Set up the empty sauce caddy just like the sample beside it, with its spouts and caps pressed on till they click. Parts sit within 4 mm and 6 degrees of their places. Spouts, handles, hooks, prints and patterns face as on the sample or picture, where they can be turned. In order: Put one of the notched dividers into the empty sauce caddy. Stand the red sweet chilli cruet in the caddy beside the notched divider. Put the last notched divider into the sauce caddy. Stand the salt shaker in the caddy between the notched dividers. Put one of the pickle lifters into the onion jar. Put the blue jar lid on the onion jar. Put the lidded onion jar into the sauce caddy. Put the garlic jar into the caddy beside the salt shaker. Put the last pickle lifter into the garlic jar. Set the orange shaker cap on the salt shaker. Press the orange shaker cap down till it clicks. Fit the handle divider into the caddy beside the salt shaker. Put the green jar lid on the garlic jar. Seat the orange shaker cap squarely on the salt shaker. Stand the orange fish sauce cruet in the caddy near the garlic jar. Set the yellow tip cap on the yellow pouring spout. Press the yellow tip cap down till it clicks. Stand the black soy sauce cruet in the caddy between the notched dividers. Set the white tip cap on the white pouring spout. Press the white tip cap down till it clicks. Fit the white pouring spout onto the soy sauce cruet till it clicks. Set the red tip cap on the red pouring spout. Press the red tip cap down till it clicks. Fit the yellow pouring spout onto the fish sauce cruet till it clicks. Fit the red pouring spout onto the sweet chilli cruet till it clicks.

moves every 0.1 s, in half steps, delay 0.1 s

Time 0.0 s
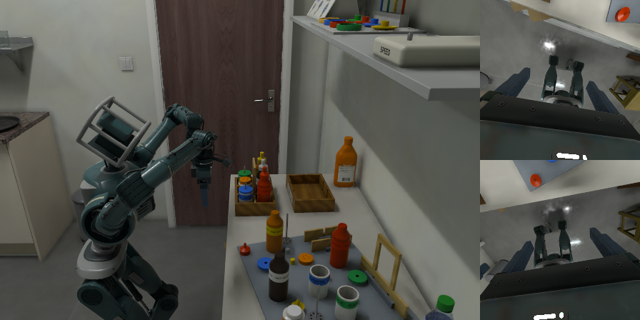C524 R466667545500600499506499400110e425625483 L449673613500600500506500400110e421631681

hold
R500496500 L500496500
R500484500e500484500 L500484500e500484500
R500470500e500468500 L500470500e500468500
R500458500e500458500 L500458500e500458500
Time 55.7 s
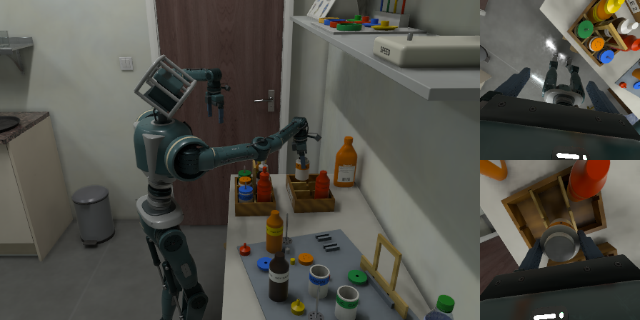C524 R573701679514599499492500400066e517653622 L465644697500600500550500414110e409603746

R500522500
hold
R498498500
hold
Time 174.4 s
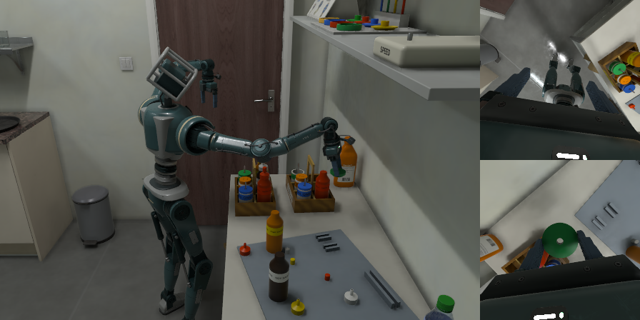C524 R605682626525596490464500407064e520654622 L452644764500600500561500421110e391603805

B504506500
B509513500
B515520500
B520526500
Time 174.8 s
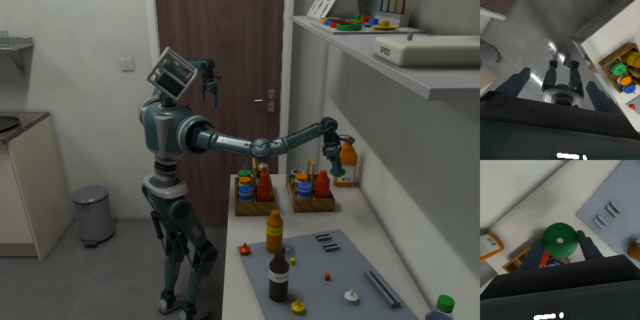C524 R604682628525596490464500407064e520654625 L452644766500600500561500421110e391603808

B524530500
B525532501
B525532501
B524531500
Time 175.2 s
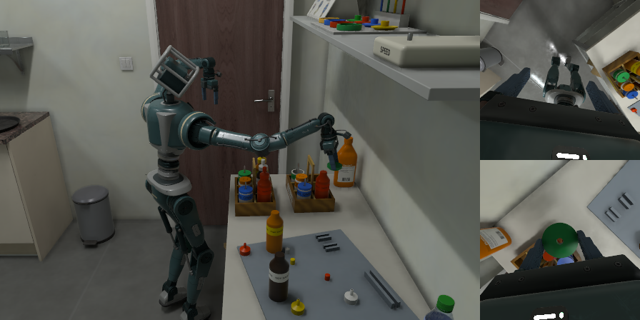C524 R605682644525596490464500407064e520654641 L452644782500600500561500421110e391603823

B521527500
B517522500
B511515500
B505507500
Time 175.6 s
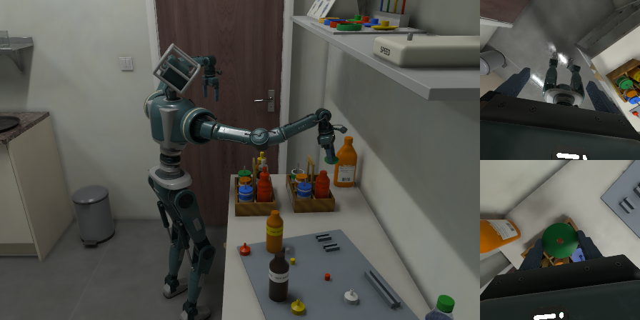C524 R605682661525596490464499407064e520654658 L452644799500600500561500421110e391603840

hold
hold
hold
hold
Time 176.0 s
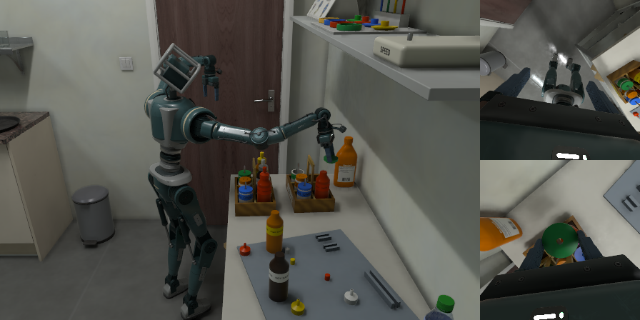C524 R605682662525596490464500407064e520654658 L452644799500600500561500421110e391603841

hold
hold
hold
R495492508
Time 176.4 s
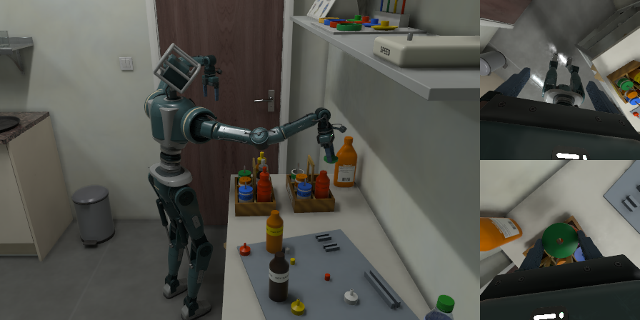C524 R605682662525596490464500407064e520654658 L452644800500600500561500421110e391603840

R486484517
R470484537500502500500
R453490559500504500500
R442496574500504500500
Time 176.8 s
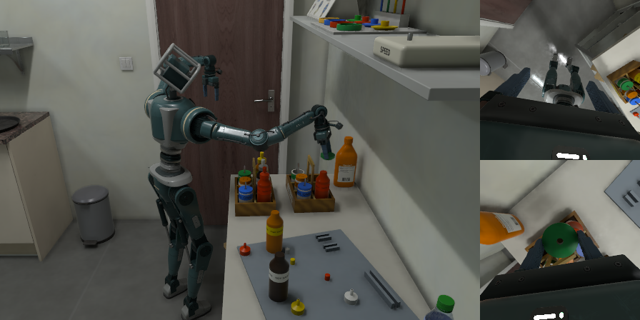C524 R599679670526596490463500407064e518657655 L452644800500600500561500421110e391603840

R437500582500506500500
R435502581500506500500
R435502583500506502500e496506496
R435508581502506502500e497496494
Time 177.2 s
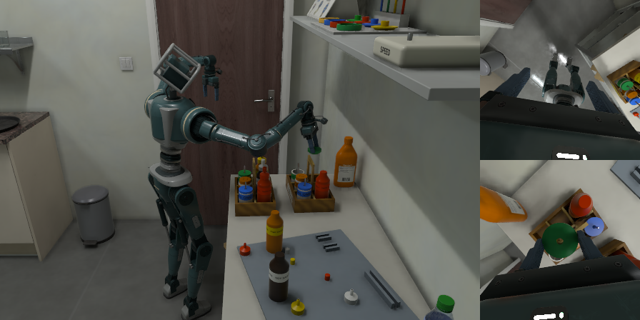C524 R587680685526596488460500408064e517660653 L452644800500600500561500421110e391603840

R437516580502506500500e499488494
R449534565e499490494
R463552548500504500500e496506496
R481568526e493514491
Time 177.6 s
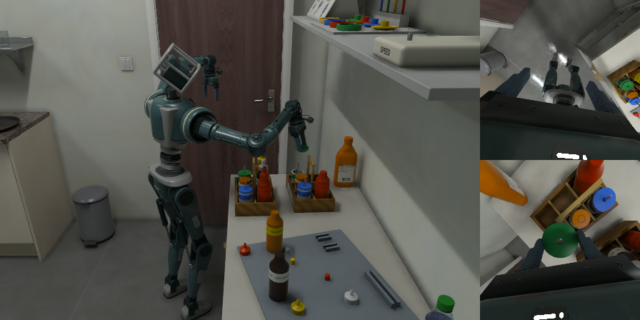C524 R574685700525596488456500410064e516659651 L452644800500600500561500421110e391603840

R495576510
R500560500
R500538500
R500518500
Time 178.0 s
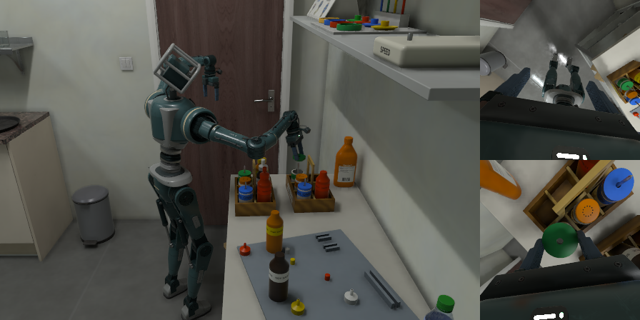C524 R573699702525596488456500410064e515662649 L452644800500600500561500421110e391603840

hold
hold
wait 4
R498508500500500502500
R498516500502500502500
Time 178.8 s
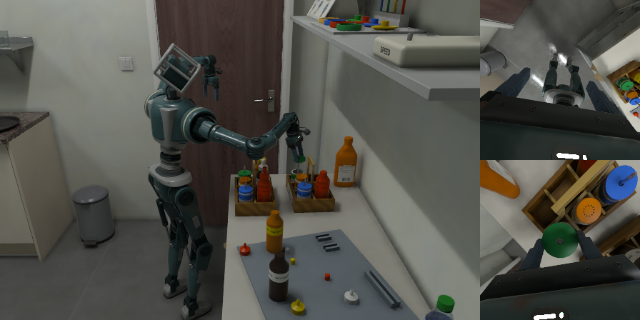C524 R573700702525596488456500410064e514662649 L452644800500600500561500421110e391603840

R498530500
R500540498
R500550500
R500552500
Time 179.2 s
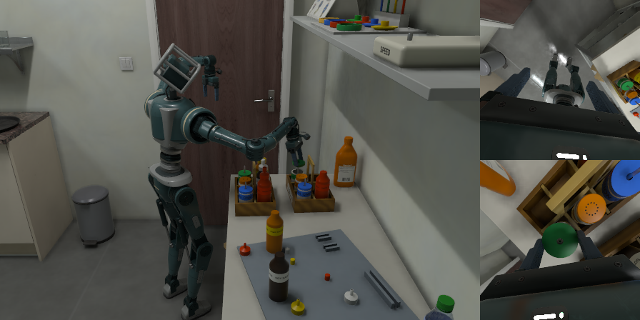C524 R572709702524596489456500410064e513664648 L452644800500600500561500421110e391603840

R500546500
R500534500
R500520500
R500512500
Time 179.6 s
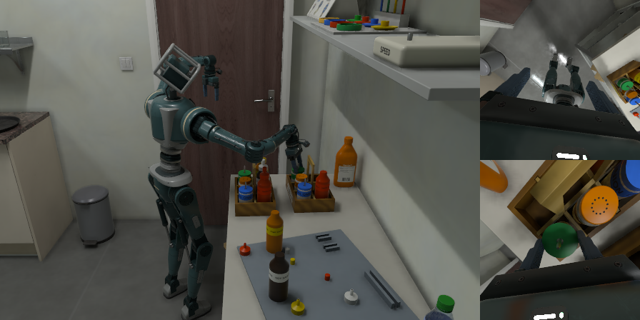C524 R572717702524596489456501410064e512666648 L452644800500600500561500421110e391603840

hold
hold
hold
R500500500500500500515
hold
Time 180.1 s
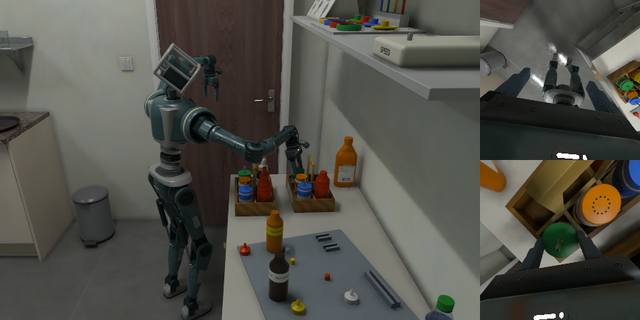C524 R572717702524596489456500410065e512666648 L452644800500600500561500421110e391603840

hold
hold
R500492500
R500478500
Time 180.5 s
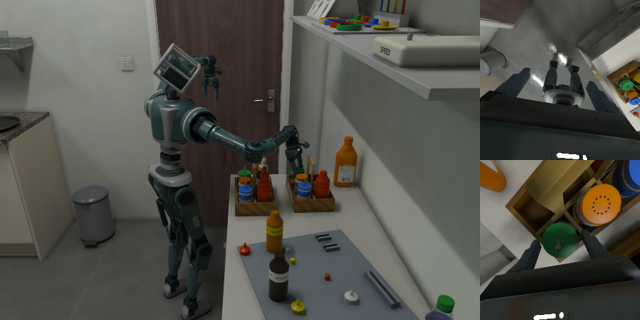C524 R572717702524596489456500410079e513666648 L452644800500600500561500421110e391603840

R500454500
R500430500500498502500
R498430498500490502500
R492454497500478502500
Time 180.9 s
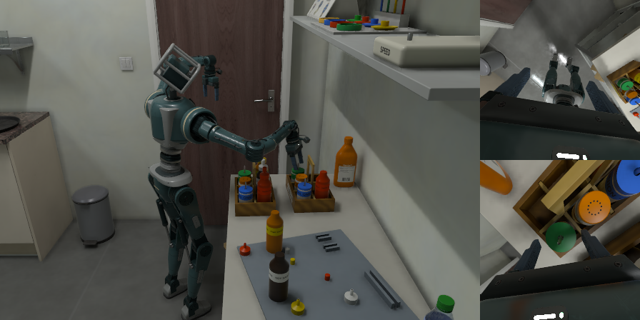C524 R572706702524597489457500410079e513663648 L452644800500600500561500421110e391603840

R490476497500468502500
R490486497502462502500
R490490497502462504500
R488490499500462504500
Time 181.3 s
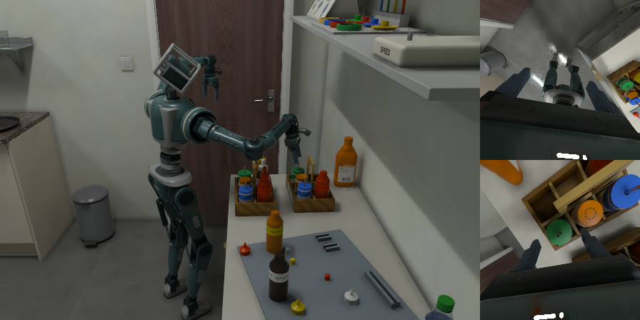C524 R570700701524597495480500402079e511661644 L452644800500600500561500421110e391603840

R488492499500462502487
R490492497500462502500
R490494497500462504500
R490494497500464504500
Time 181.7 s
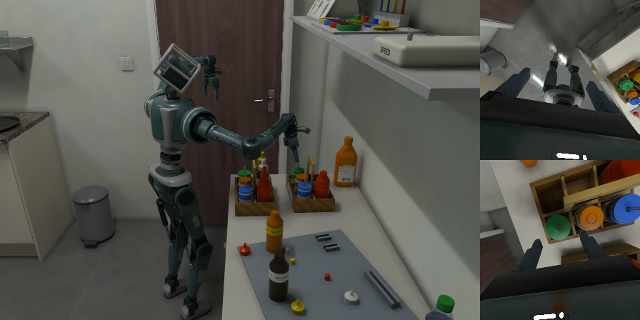C524 R568699700523597501505500400068e509659641 L452644800500600500561500421110e391603840

R490494497500464504500
R490492495500462502500
R490492495500462502500
R490494495498462504500
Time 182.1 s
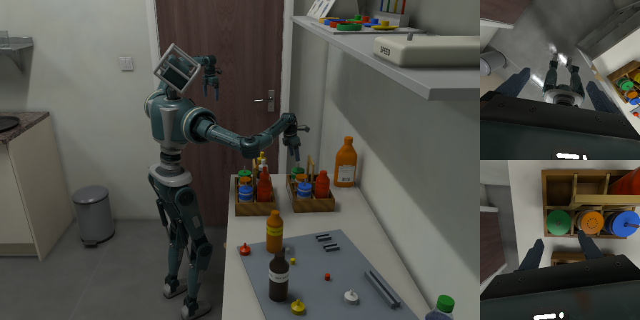C524 R566697700520598507532500405066e507657638 L452644800500600500561500421110e391603840

R490494495498462504500
R493494493498462502500
R493496493498462502500
R493496493498462504500
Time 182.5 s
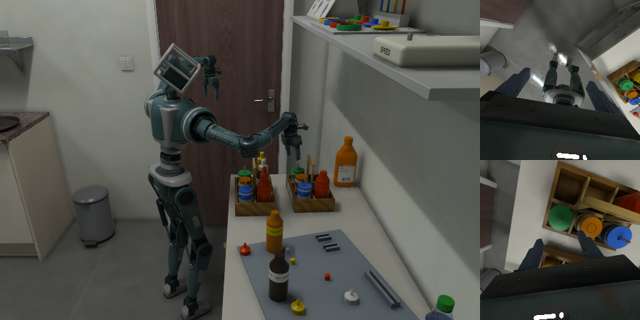C524 R564696698515598511561500421066e506655636 L452644800500600500561500421110e391603840

R495496491498462504500
R495494491498462502500
R495494491498464502500
R495496493498462502500
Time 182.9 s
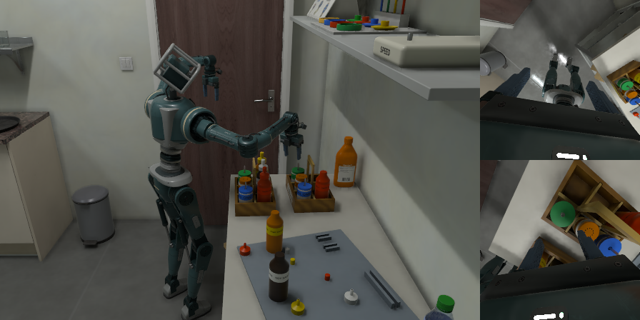C524 R563695696510599513581500441066e505654636 L452644800500600500561500421110e391603840

R497496494498462502500
R499496492498462502500
R499496492496462502500
R499496490496462502500
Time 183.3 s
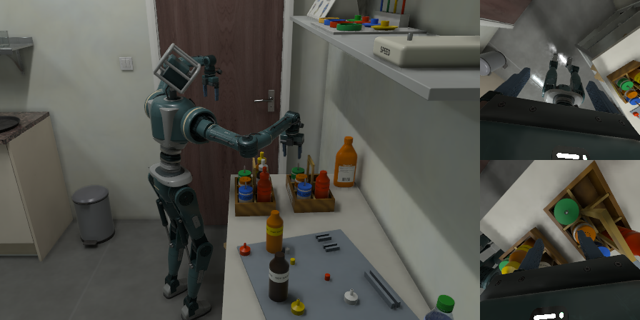C524 R562694695505599514593500462066e506654636 L452644800500600500561500421110e391603840

R499498490498462500500
R501498490498462500500
R501496490496462500500
R503496490496462500500e506496505
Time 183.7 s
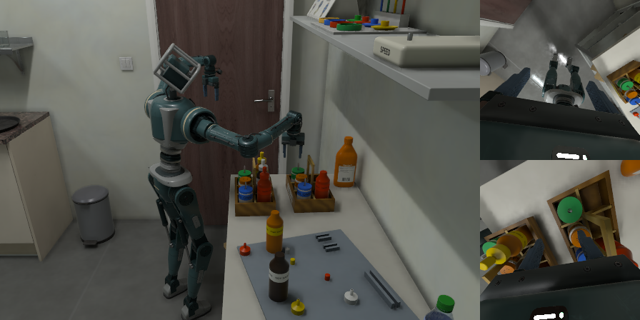C524 R562693693501599512600500494066e506655637 L452644800500600500561500421110e391603840

R503498490496462500500
R503498488496462500500
R505498490496462500500
R507498491498462500500
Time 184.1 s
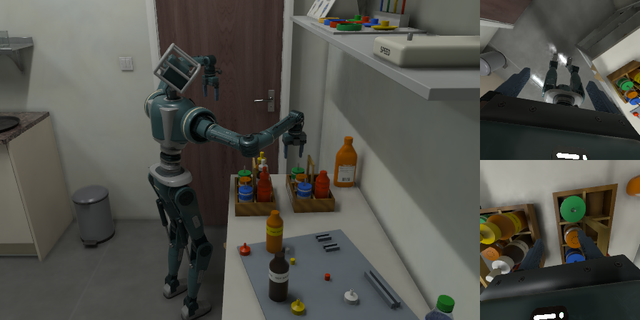C524 R563693691498600510598500519066e507654638 L452644800500600500561500421110e391603840

R507498491498462500500
R507498489498462500500
R507498489496462500500
R509498489496462498500
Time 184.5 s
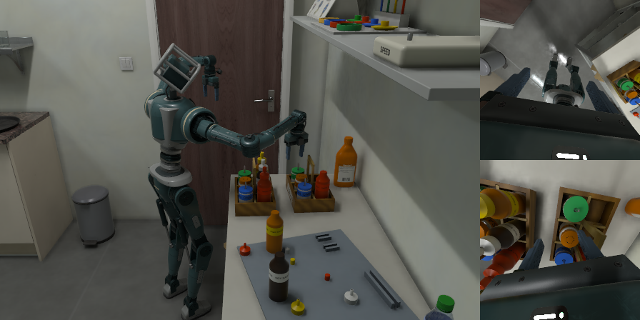C524 R564692689496600507589500546066e508655639 L452644800500600500561500421110e391603840

R509500489498462498500
R509500489498462498500
R511500489498460498500
R511500489498460498500
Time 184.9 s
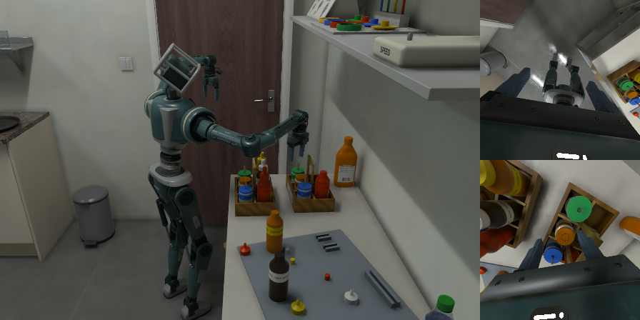C524 R567692686496600504569500572066e509656641 L452644800500600500561500421110e391603840

R511502489498462498500
R511502489496462498500
R513504491498462498500
R513504491498462498500
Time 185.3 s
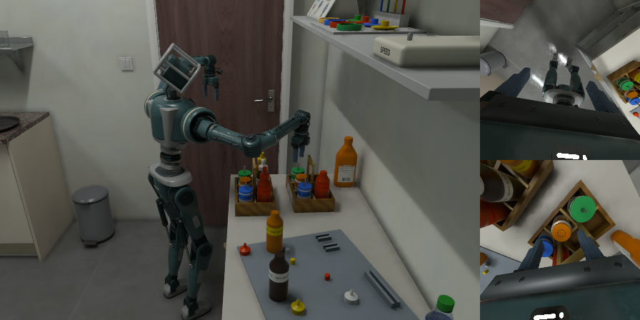C524 R569692684497600502549500587066e510656641 L452644800500600500561500421110e391603840

R513504489498462496500
R513506491498462496500
R513512489498462498500
R513520489500464498500
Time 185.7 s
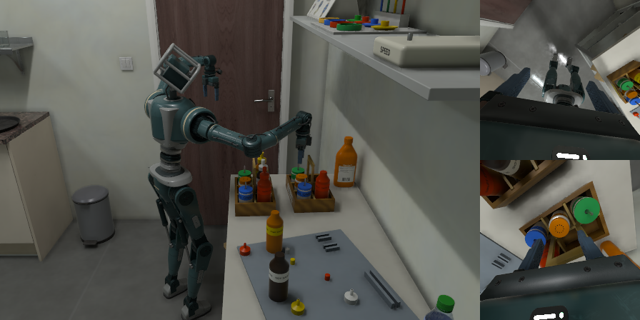C524 R572694682499600500518500598066e510657642 L452644800500600500561500421110e391603840

R511536491500472498500
R507560495500486498500
R502568498
R500554500
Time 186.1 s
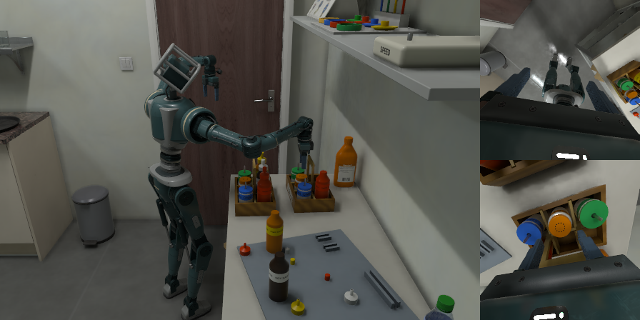C524 R574704680500600500502500600066e509658641 L452644800500600500561500421110e391603840

R500532502
hold
hold
R500500500
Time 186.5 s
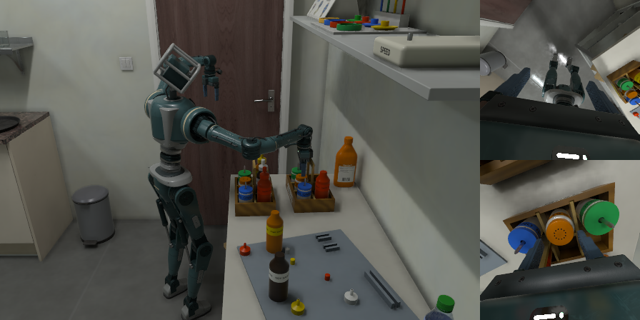C524 R574710680500600500502500600066e509659641 L452644800500600500561500421110e391603840

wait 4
R498512500
R498524502
R498530502
R500530502
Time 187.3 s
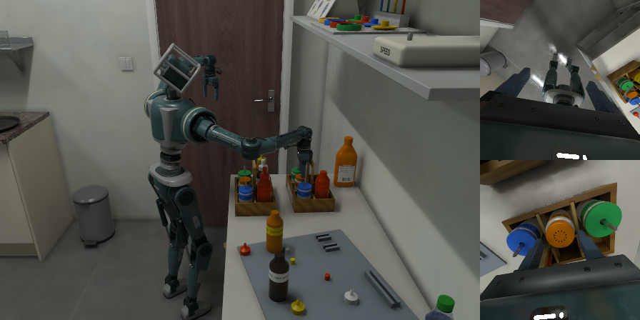C524 R573712680500600500502500600066e509659640 L452644800500600500561500421110e391603840

R500522500
R500514500
hold
hold
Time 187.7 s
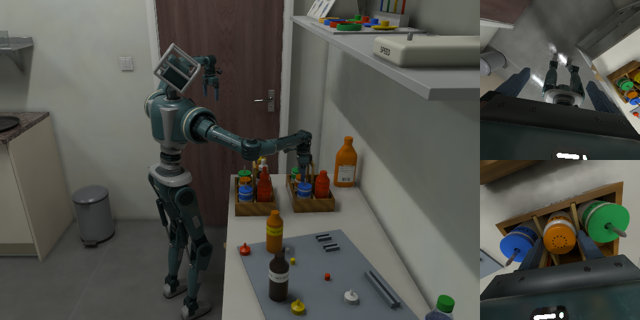C524 R573717680500600500502500600066e509660640 L452644800500600500561500421110e391603840

R500500500500500500460
R500500500500500500460
R500500500500500500460
R500500500500500500490
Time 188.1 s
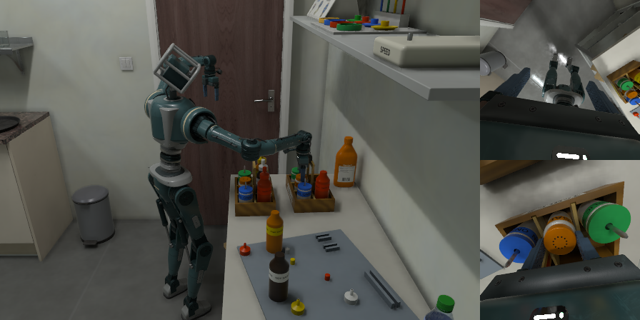C524 R573717680500600500502500600058e509660640 L452644800500600500561500421110e391603840

R500500500500500500490
R500496500500500500490
R500494500
R498494500
R494496497
R494500497
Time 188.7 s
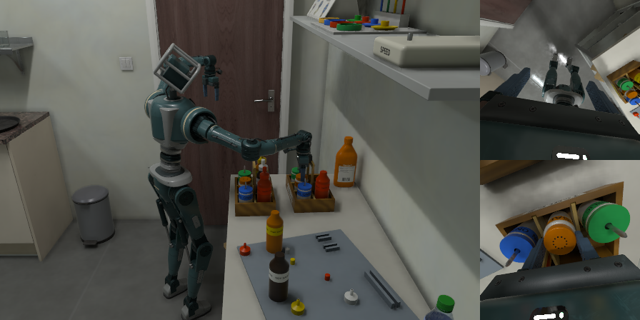C524 R573717680500600500502500600057e508660640 L452644800500600500561500421110e391603840

R498504500
hold
hold
R500500500500500500510
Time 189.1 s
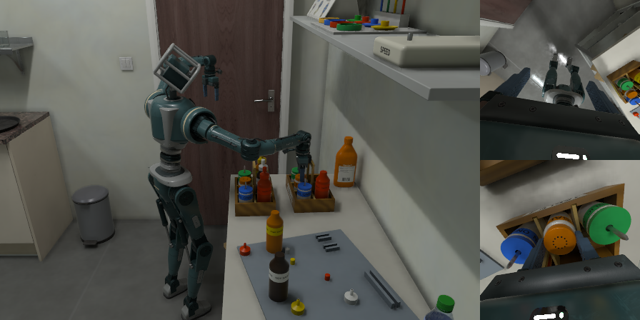C524 R572717680500600500502500600057e508660640 L452644800500600500561500421110e391603840

R500500500500500500508
hold
hold
R500498500
R500486500
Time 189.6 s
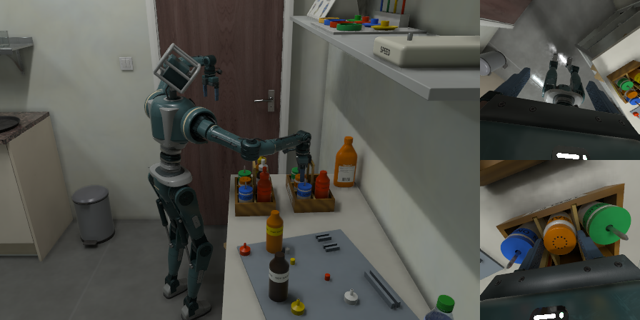C524 R572717680500600500502500600065e508660640 L452644800500600500561500421110e391603840

R500466500
R498438498
R495420489
R486422464500506500500
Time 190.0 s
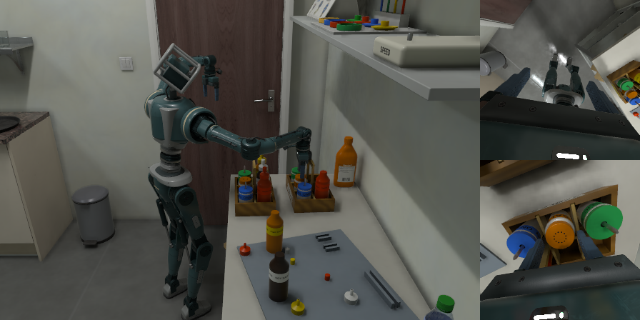C524 R572707680500600500502500600065e508657639 L452644800500600500561500421110e391603840

R474438439500512500500
R465462416500524500500
R462480403500534500520
R461488399500538500500e433438448
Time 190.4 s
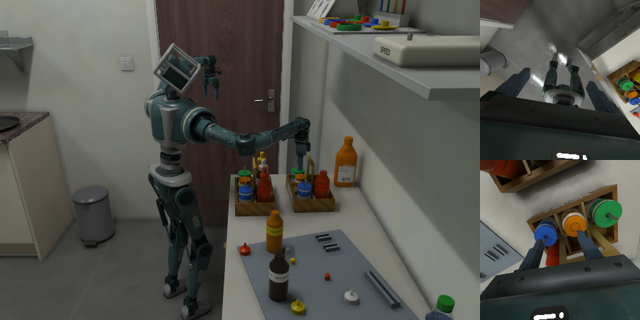C524 R568697668501600500512500599065e501650632 L452644800500600500561500421110e391603840

R461494399500538500500
R463496399500540500500
R463496399500540502500
R462496401502540502500
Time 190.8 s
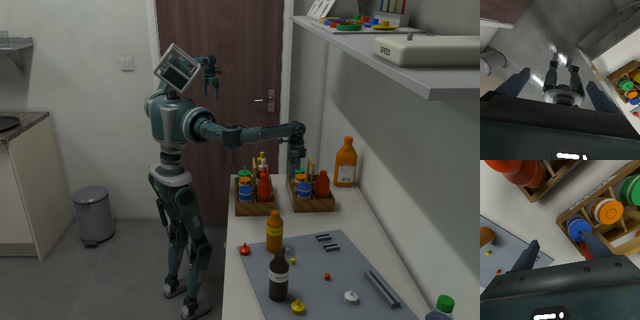C524 R559695643501600499543500590085e484635621 L452644800500600500561500421110e391603841

R460496401500538500500
R461494399500538500500
R461496399500540500500
R463496399500540500500
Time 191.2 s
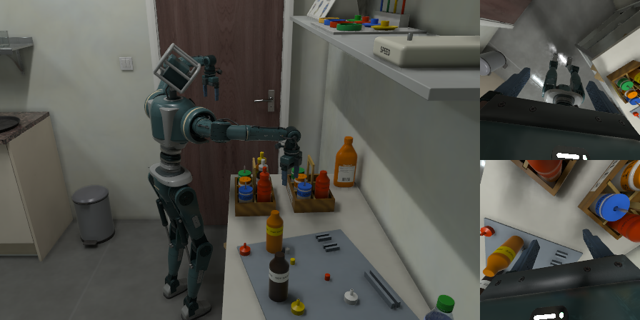C524 R550694621500600500568500574085e474629618 L452644800500600500561500421110e391603841

R463496399500540500500
R460496401500540500500
R460496401500538500500
R463496399500538500500
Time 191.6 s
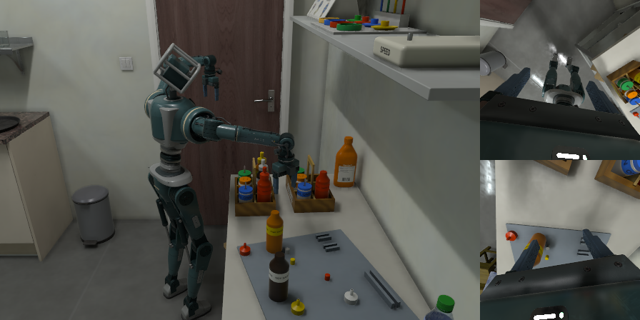C524 R542693600500600500587500550085e468628617 L452644800500600500561500421110e391603841

R463496399500538502500
R462498401500530502500
R466500410498520500500
R473506433498512500500
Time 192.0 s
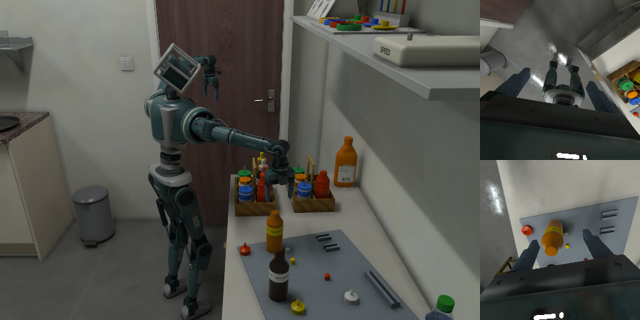C524 R535692580500600500596500529085e469630616 L452644800500600500561500421110e391603841

R484510460
R494508483
hold
R500500500500500500500
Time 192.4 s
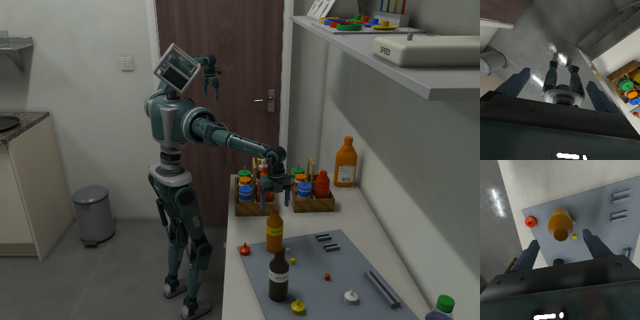C524 R531693570500600500597500524085e471633616 L452644800500600500561500421110e391603841

hold
hold
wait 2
R502502500500506500500
R502502500500516500500
